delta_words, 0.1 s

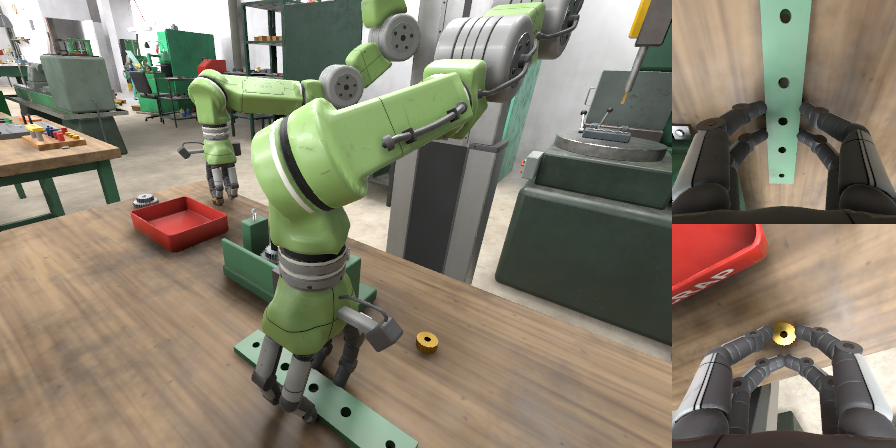R -279 318 801, 0 100 0, -52 0 85, 21, tips 18 -18 147, 18 19 147, -18 6 142, -18 -5 142. L -16 321 252, 0 100 0, -62 0 -79, 35, tips 18 24 147, 18 -27 146, -18 -27 146, -18 24 146. Base. Camera 1176, 1 44 90, 100 -3 0

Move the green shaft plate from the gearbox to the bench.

R right 0 close 15t500520492i499472487m500487493r500513493 L left 1 up 3 tipaway 0 open 1t500500500i500499500m500499500r500501500
